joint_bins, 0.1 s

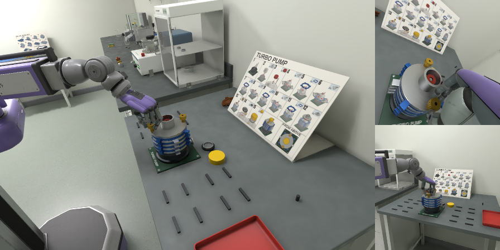R joints 37 92 29 -6 -56 10, 543 -376 155, -1 0 -100, 71 -71 -1, 21, tips 15 29 122, 24 65 123, 6 65 123, -9 31 79, -18 32 70. Torso joints 689. Base. Camera 359 -954 516, 41 73 -54, 83 -55 -11

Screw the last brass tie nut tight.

121 128 131 102 118 174 13 129 135 125 127 124 127 128 126 126 128 128 127 128 128 127 128 128 128 128
